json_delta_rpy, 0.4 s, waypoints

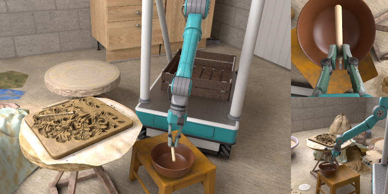R 790 26 351, 29 0 -96, 34 -94 11, 12. Camera 1721 200 1059, -84 -27 -47, -32 95 3

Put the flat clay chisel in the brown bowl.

{"arm": {"position": {"x": -4.4, "y": -1.4, "z": -9.9}, "rotation": {"roll": 0.0, "pitch": -0.1, "yaw": -0.1}, "grip": 0.00}}
